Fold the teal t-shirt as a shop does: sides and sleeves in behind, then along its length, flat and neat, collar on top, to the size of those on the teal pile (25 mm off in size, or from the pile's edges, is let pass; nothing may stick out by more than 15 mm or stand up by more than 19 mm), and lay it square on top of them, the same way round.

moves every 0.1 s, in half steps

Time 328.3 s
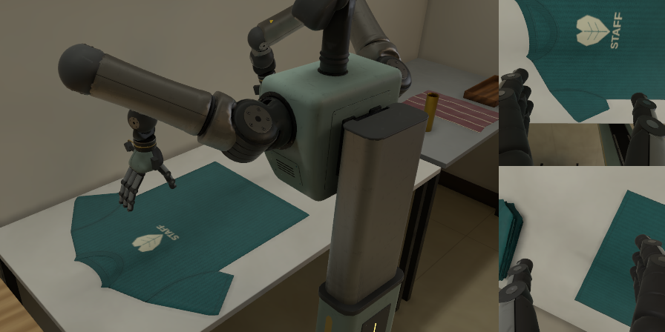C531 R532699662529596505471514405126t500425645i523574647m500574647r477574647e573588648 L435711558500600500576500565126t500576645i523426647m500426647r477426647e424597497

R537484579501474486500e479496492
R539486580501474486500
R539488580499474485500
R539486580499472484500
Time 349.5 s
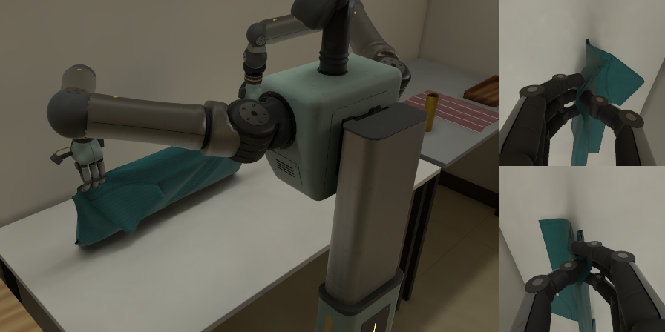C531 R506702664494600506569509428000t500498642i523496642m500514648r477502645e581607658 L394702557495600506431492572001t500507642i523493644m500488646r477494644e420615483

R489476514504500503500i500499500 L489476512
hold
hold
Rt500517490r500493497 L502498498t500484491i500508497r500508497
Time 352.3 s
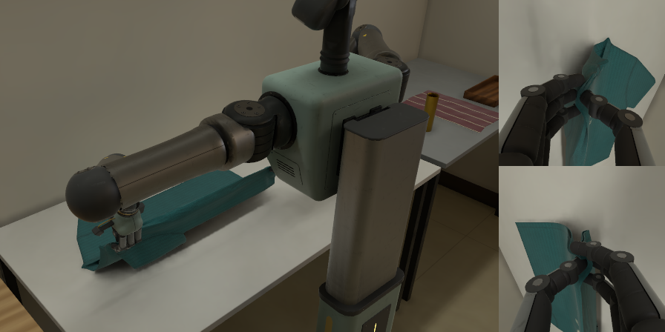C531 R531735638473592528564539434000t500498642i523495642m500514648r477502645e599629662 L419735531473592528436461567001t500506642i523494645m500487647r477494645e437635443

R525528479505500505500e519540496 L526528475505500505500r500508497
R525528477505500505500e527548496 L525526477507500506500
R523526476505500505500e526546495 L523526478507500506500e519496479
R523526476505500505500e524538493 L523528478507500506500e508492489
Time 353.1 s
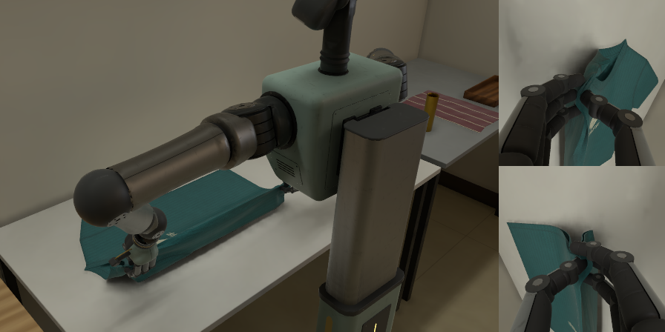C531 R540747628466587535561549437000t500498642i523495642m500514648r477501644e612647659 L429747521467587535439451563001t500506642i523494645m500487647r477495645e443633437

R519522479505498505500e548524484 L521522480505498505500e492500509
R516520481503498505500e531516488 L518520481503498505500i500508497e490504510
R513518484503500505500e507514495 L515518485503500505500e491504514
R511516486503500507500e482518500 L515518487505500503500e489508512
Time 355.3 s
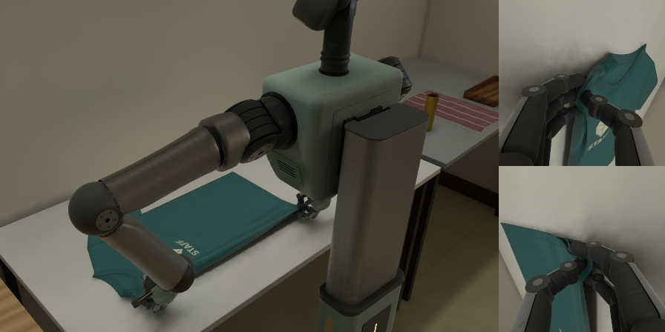C531 R552763616458579544555561443000t500498642i523495642m500514648r477501644e615679644 L440763509458580543444440557001t500506643i523494645m500487647r477495645e436645447

R502498498498500500500 L502498498498500500500
R503496496496500497500t500513492i500502501m500482493r500496498e516490501 L505498497496500497500t500486492i500506497m500513495r500505497
R503496495495500495500t500501498i500510503m500490496r500504500e522488501 L507496497495500495500t500496498i500499500m500506498r500499500
R503498495495500495500t500495502i500511505m500493498r500506502e518488502 L507496497t500505501i500495501m500502499r500494501
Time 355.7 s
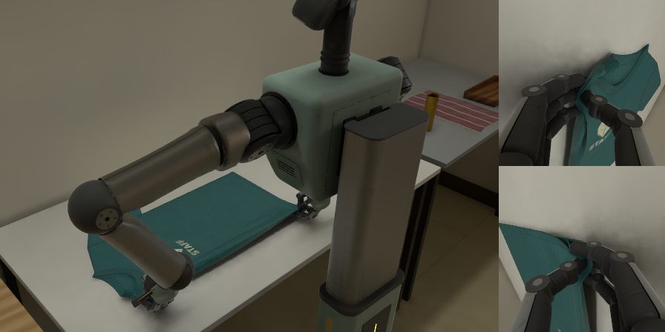C531 R552763616460581542557558442000t500498642i523497642m500514648r477502644e618677645 L441763508460582541443443559001t500507643i523494645m500487647r477495644e436644447

R505498497496500497500t500489503i500514504m500498498r500510502e518490502 L504496499496500497500t500511502i500491501m500497499r500490502
R505498495496500497500t500484503i500513503m500502498r500513502e518492500 L504498499496502497500t500516503i500487502m500493500r500485502
R503498496496500497500t500480502i500513501m500507498r500514501e518490500 L502498498496502497500t500520502i500486501m500488500r500485501
R503498496496500497500i500513500m500511499r500513500e518490500 L504498499496500497500t500512501m500491501r500490501
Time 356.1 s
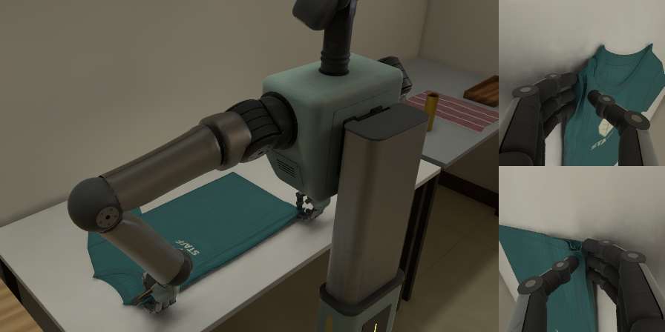C531 R553763615462584540558555440012t500484645i523513647m500514646r477515647e622675644 L441763508462584539442445561019t500519645i523482647m500482647r477482647e436642446

R502498498496500497500t500490500i500510500m500509500e519490498 L504498499496500497500t500506500i500495500m500495500r500495500
R502498498496500497500t500501500i500502500m500501501r500499500e519490498 L504498499497500495500t500499500i500499500m500499500r500499500
R503498495496500497500t500500499i500502500m500501500r500501500e518490502 L503496496497500495500t500501500i500498500m500497500r500498500
R505498495495500497500t500498499i500504500m500504500r500503500e521486498 L503496496496500497500
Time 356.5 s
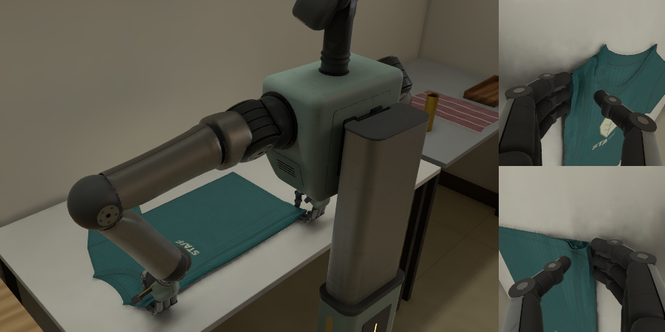C531 R553762615464585538559552439027t500477645i523520646m500521646r477521646e625673644 L442762508464586537441448562030t500525645i523477647m500477647r477477647e437640445

R503498495495500497500t500496500r500505500e523484499 L505498497495500497500m500498500
R505498495495500497500t500499500i500502500m500502500r500502500e521486498 L505498495495500495500
R510496492495500495500t500497500i500503500m500503500r500503500e521490496 L510498492495500495500t500504500i500496500m500497500r500496500
R515496487495500495500t500494500i500506500m500505500r500506500e522494492 L515496487495500495500t500505500i500495500m500495500r500495500
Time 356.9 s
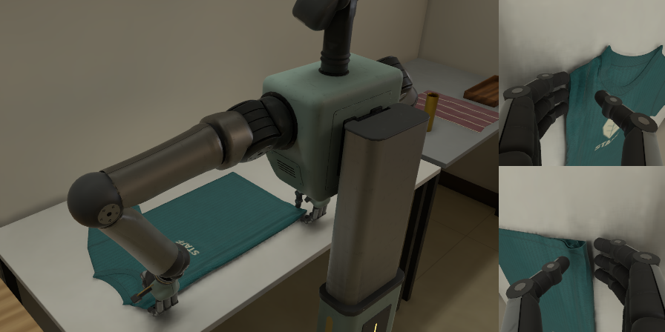C531 R554762614468588534561547437032t500475645i523524646m500524646r477524647e630671644 L443762506467588534439453564034t500527645i523475647m500475647r477475647e437638444

R518496481495500497500m500506500e519496490 L517494485497500495500i500495500r500495500
R518496483496498497500e518498492 L518494483497500495500
R516494483497498495500 L518496483495500495500
R516494483495500495500 L515496485495500497500
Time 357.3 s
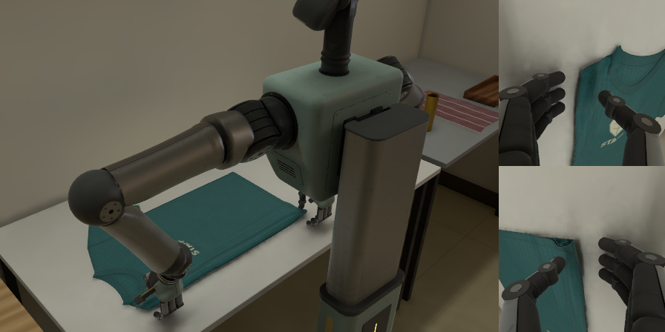C531 R557762611470590532563544436042t500469645i523529647m500530646r477530647e633670642 L446761503470590531437457565042t500531645i523470647m500470647r477470647e438636442

R516496483495500495500 L515496485495500497500
R515496485495500497500 L515496485495500495500
R510498490 L510496490
hold
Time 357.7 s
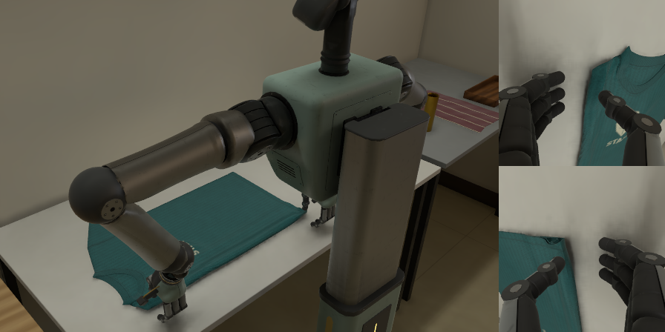C531 R560761607472592528564539434044t500469645i523530647m500530646r477530647e636669642 L449761500473592528436461566043t500531645i523470647m500470647r477470647e439634441

hold
R502498498
hold
hold
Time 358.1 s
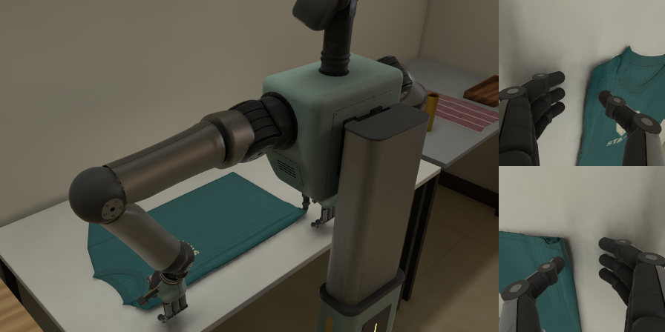C531 R560761607472592528564539434044t500469645i523530647m500530646r477530647e636669641 L449761500473592528436461566043t500531645i523470647m500470647r477470647e439634441

hold
Re511506488
Re523512476
Re528512473
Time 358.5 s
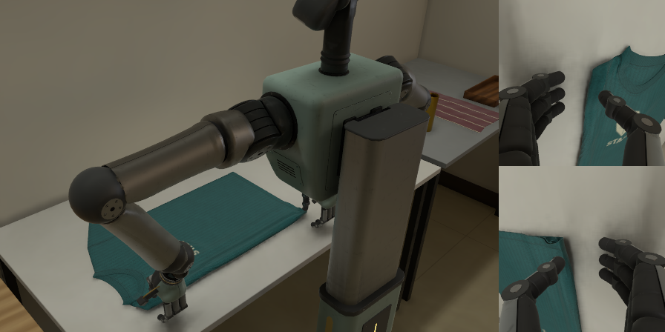C531 R560761607472592528564539434044t500469645i523530647m500530646r477530647e638670639 L449761500473592528436461566043t500531645i523470647m500470647r477470647e439634441

R502500500e526510473
Re527510471
Re525512470
Re522512472
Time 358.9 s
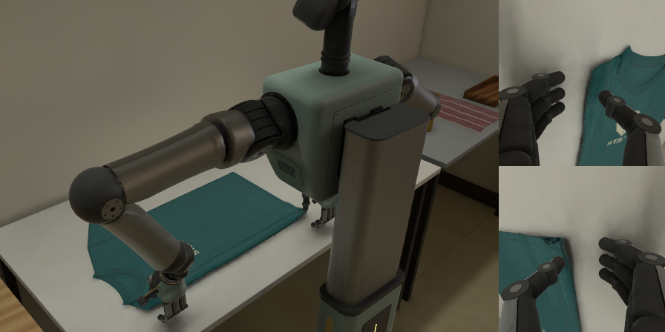C531 R560761607473592528564539434044t500469645i523530647m500530646r477530647e644672633 L449761500473592528436461566043t500531645i523470647m500470647r477470647e439634441

R500498500500500500500e523512470
Re523510468
Re521510468
Re519512467
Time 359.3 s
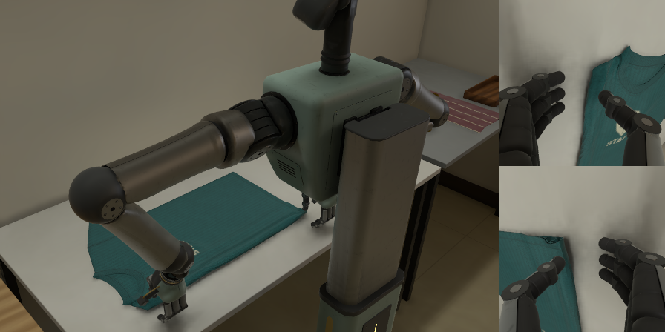C531 R560761607473592528564539434044t500469645i523530647m500530646r477530647e649675626 L449761500473592528436461566043t500531645i523470647m500470647r477470647e439634441

R500500498e519514465
Re520512463
Re520512461
Re521514459
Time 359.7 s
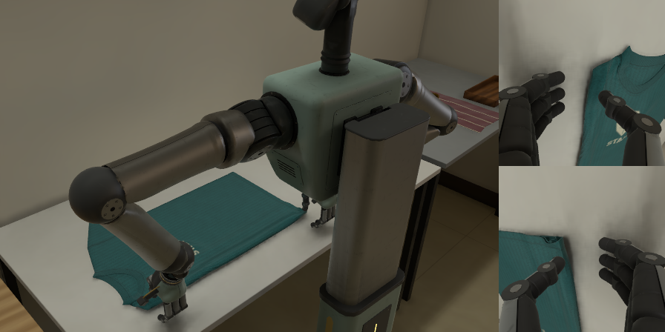C531 R560761607473592528564539434044t500469645i523530647m500530646r477530647e654677618 L449761500473592528436461566043t500531645i523470647m500470647r477470647e439634441

Re520514455
R500498500e518512453
Re516512450
Re517514446
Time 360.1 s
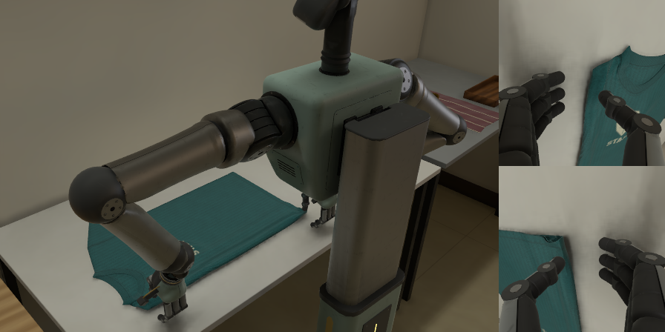C531 R560761607473592528564539434044t500469645i523530647m500530646r477530647e658680608 L449761500473592528436461566043t500531645i523470647m500470647r477470647e439634441

Re517516440
R500500500e513516435
Re510516431
Re509516426
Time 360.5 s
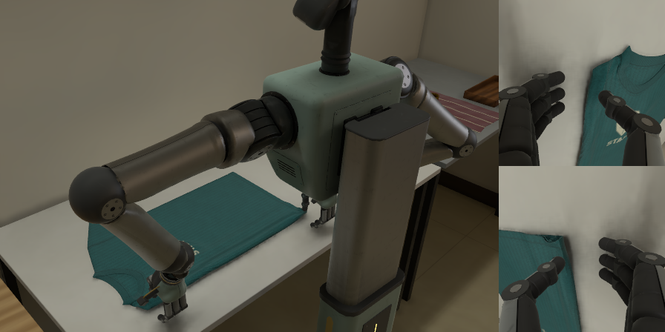C531 R560761607473592528564539434044t500469645i523530647m500530646r477530647e661683594 L449761500473592528436461566043t500531645i523470647m500470647r477470647e439634441

Re506514424
R500496500t500497500i500502500m500502500r500502500e501514427 L502496500t500502500i500499500m500499500r500499500
R502490500500500500500t500494500i500506500m500505500r500506500e501506457 L502490500t500505500i500496500m500495500r500495500
R502482500498500500500t500494500m500506500 L502482500498502500500t500506500i500494500m500494500r500494500
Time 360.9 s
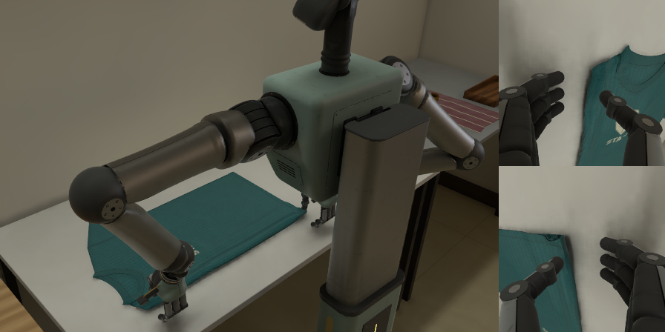C531 R560759607473592528564539434049t500466645i523533647m500533646r477533647e661686580 L450759500474592528436462566047t500533645i523468647m500468647r477468647e440633440

R500478502496500497500 L500476502496502497500
R497476504e500498518 L497474504496500497500e508472491
R493476505496500497500e499502504 L497474505496500497500
R491476506e494512468 L497476505496500497500
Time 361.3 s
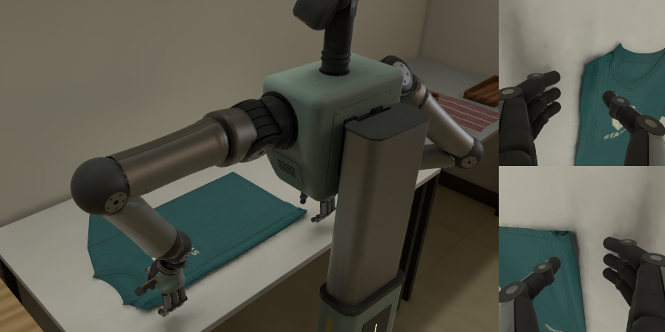C531 R559754608475593526565536433055t500463645i523535646m500536646r477536647e661686582 L449754501476594525435465568054t500537645i523464647m500465647r477464647e442627438

R490478508498500498500e481528416 L494478507498500498500
R492480509e456540370 L492480507498500498500
R494482509498500498500e426544344 L492482507498500498500
R492482511496500497500e395542345 L492482511496500497500
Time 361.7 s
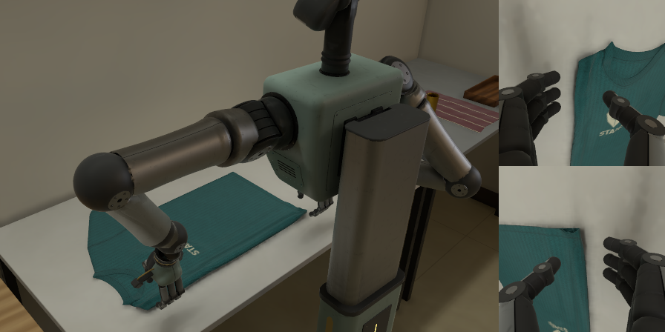C531 R557750609477594524566533432055t500463645i523535646m500536646r477536647e652694556 L447750503477594524434467568054t500537645i523464647m500464647r477464647e444624437

R488480516e380540379 L489482514496500497500
R486480519498500498500e389534424 L486480519496500497500
R483480525497500495500e396536460 L483478525496500497500
R472478529495500497500e409540493 L477476530495502497500
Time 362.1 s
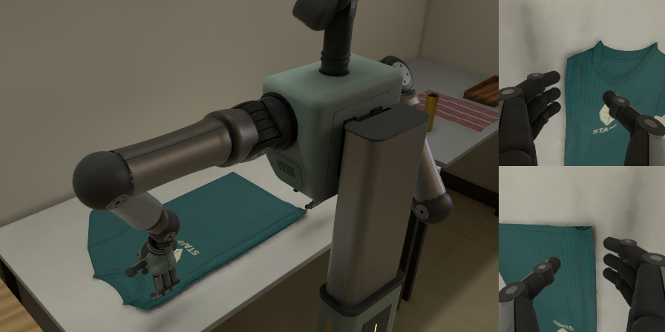C531 R553746614479595522566530432055t500463645i523535646m500536646r477536647e627701536 L443746507479595522434470569054t500537645i523464647m500464647r477464647e444623436

R469478532495500495500e425542525 L473478531495502495500
R466478534495500495500e432540541 L468478534495500495500
R463480539497500495500e431538547 L466480538495500497500
R461484541495500495500 L463482539495500497500
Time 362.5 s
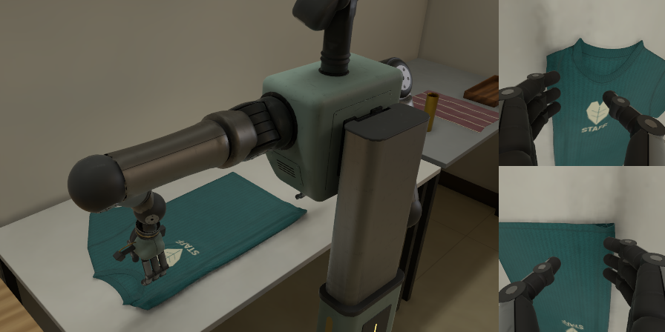C531 R546742620482597519567526431055t500463645i523535646m500536646r477536647e611710543 L436742514482597519433474570054t500537645i523464647m500464647r477464647e440627440

R458486542495500495500 L460486543493500494500
R456488544495500497500 L460488545493500494500
R456492546496500497500 L460492547495500497500
R456494546497502495500 L460494547495500497500
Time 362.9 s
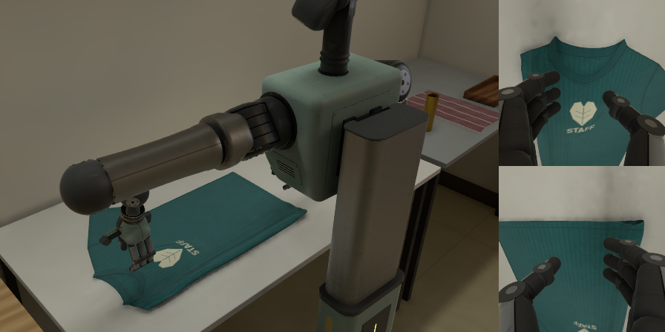C531 R535740631486598515568521430055t500463645i523536646m500536646r477536647e596716556 L426740525486598515432480570054t500537645i523464647m500464647r477464647e434634448

R456496546495502495500 L460496547495500497500
R456500546495500495500 L457500548495500497500
R456504544496500497500 L457504548495500497500
R456508544496500497500 L460506547496500497500
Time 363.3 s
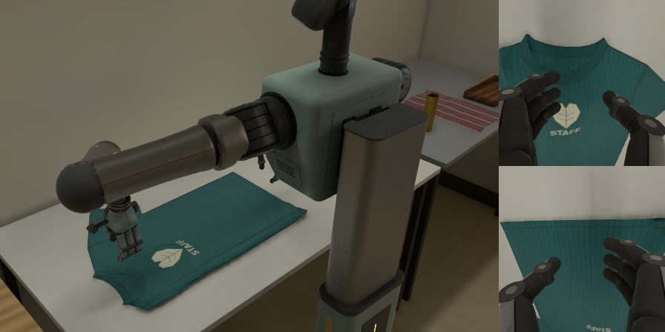C531 R524740641489599511569515429055t500463645i523536646m500536646r477536647e585717571 L416740536490599511431485571054t500537645i523464647m500464647r477464647e427641459

R458510542497500495500 L462510545496500497500
R461512539497500495500 L465514542495500495500
R463516539496500497500 L465516540495500495500
R466520536495500497500 L468518538496500497500
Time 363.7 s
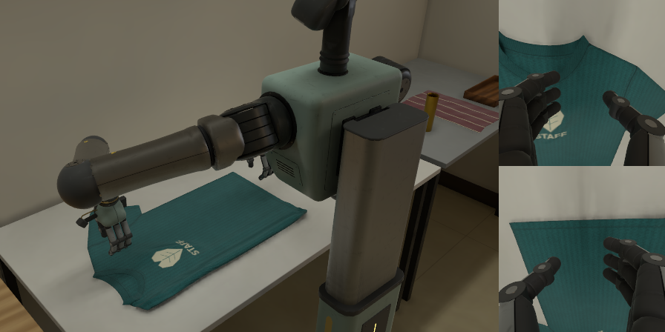C531 R515744650493599508569510428055t500463645i523536646m500536646r477536647e577716582 L407744545494600507431490572054t500537645i523464647m500464647r477464647e423647471

R471522533495500497500e464488535 L472522535496500497500
R472524529496500497500e468486534 L473524531495500497500
R474526525498500498500e475488532 L476526528
R479528524496500497500e479488532 L481526525496500499500
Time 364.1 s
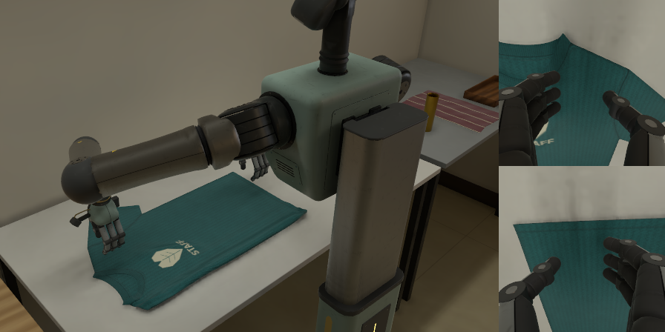C531 R508750656496600505569506428055t500463645i523535646m500536646r477536647e570713590 L401750552496600504431494572054t500537645i523464647m500464647r477464647e421652481

R484530519496500497500e482488529 L486528519496500497500
R487530516498500498500e486488528 L488530518496500497500
R489530512496500497500e489490524 L491532514496500497500
R492528511e491492525 L492530511496500497500
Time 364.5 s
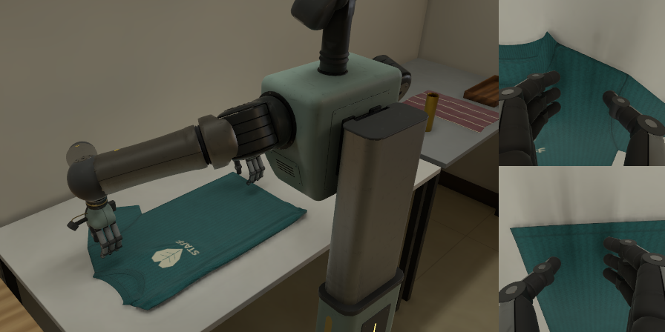C531 R505757659499600502569502428055t500463645i523536646m500536646r477536647e567711595 L398758555499600501430499572054t500537645i523464647m500464647r477464647e421656490

R494528507498500498500 L494530507
R499528506498500498500 L497528505498500500500
R501528504496500499500 L500526502498500498500
R502524502 L502522502498500498500
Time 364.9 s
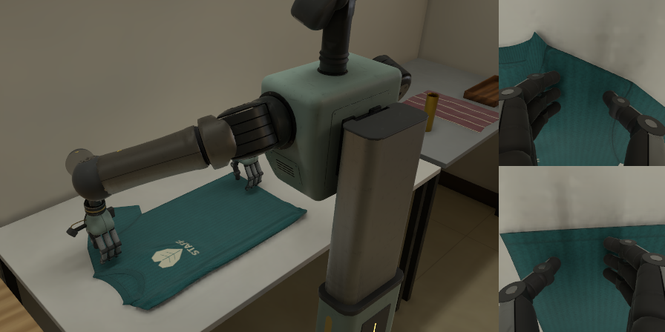C531 R504764661500600499569499428055t500463645i523536646m500536646r477536647e567710599 L397764556501600499430501572054t500537645i523464647m500464647r477464647e422659495

R502512500500500500500
L502500498
R502498498500500500500
hold
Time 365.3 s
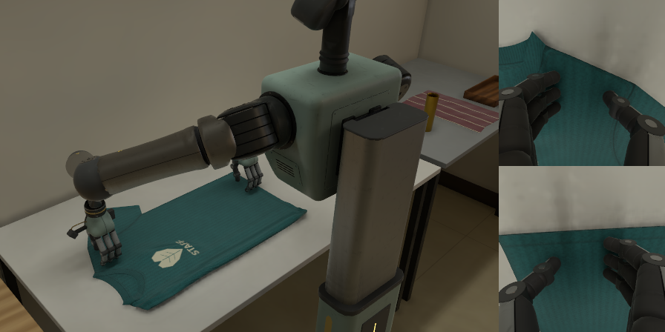C531 R504765661501600500569499428055t500463645i523536646m500536646r477536647e567710599 L397765556501600499431501572054t500537645i523464647m500464647r477464647e422660496

R502498498
R507500495 L507500497
R510500492498500500500 L509500494498500500500
R508502493 L508502493
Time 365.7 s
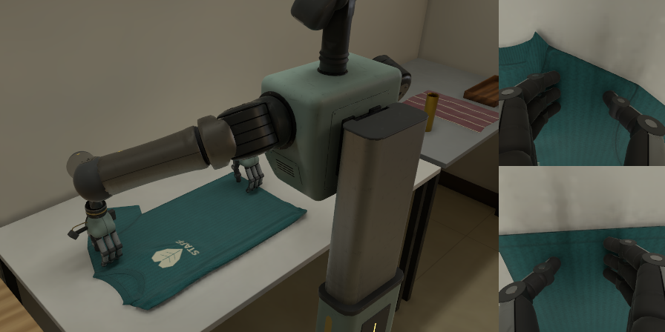C531 R505765660501600499569498428055t500463645i523536646m500536646r477536647e567710599 L398765555502600498431502572054t500537645i523464647m500464647r477464647e422660496

R502504498 L504502499
R502504500 L502504500
R502504500 L502504500
hold
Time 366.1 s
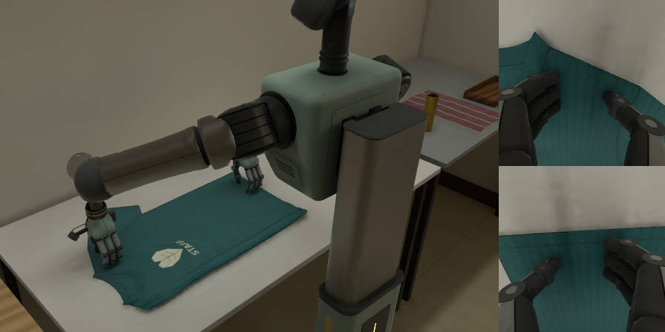C531 R505766660501600499569498428055t500463645i523536646m500536646r477536647e567710599 L398767555502600498431502572054t500537645i523464647m500464647r477464647e422661497

hold
Lt500501500
Rt500499500
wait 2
R502502498 L504500499
Lt500501500
Rt500501500i500498500m500498500r500498500 L502500498t500499500i500502500m500502500r500502500
R504502499t500503500 Lt500496499
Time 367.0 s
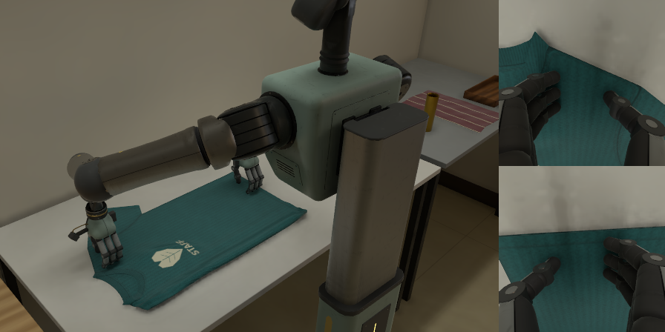C531 R505766659501600499569498428056t500463645i523535646m500536646r477535646e568710599 L398767555502600498431502572055t500537645i523464647m500465647r477464647e422661497

R505502497t500508499i500496500m500496500r500496500 L505500497t500492498i500504499m500504499r500504499
R505502495t500515497i500493499m500493499r500493499 Lt500486497i500507499m500507499r500507499
R507502495t500518496i500490499m500491499r500490499 L505500497t500482496i500510498m500510498r500510498
Rt500516496i500490498m500490498r500490498 L505498497t500484497i500509499m500509499r500509499
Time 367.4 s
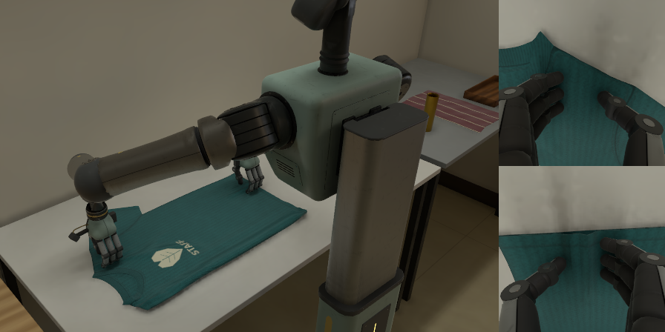C531 R506766659501600499569498428039t500473643i523530646m500530646r477530646e568710598 L399767554502600498431502572038t500527643i523470646m500471646r477470646e422661496

R505500497t500513497i500491499m500491499r500491499 L505498497t500487497i500509499m500509499r500509499
R505500497t500507499i500493499r500493499 L505498497t500493499
R507500497t500502501i500496500r500496500 L505498497t500498500i500504500m500504500r500504500
R507498497t500498502i500498501m500498501r500498501 L505498497t500503502i500501501m500500501r500500501
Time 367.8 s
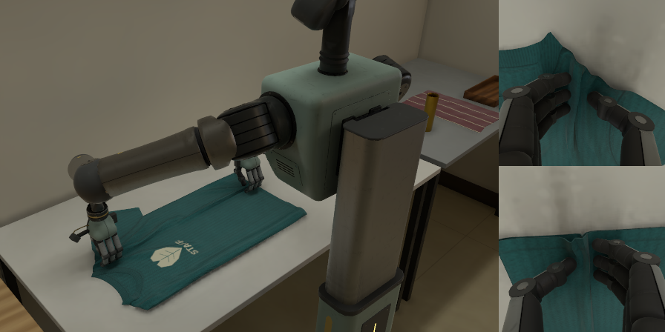C531 R506767658501600499569498428020t500484641i523521645m500522645r477521645e568711597 L399767554502600498431502572019t500516641i523478645m500479645r477479645e422661495

R505498497t500497502 L507498497t500507503i500499501
R505500497t500496502i500501501m500501501r500501501 L507498497t500509503i500497501m500497501r500497501
R505500497t500494503i500502501m500501501r500501501 L505498495t500505503i500499501m500500501r500500501
R505500495r500502501 L505498495t500500501m500500501
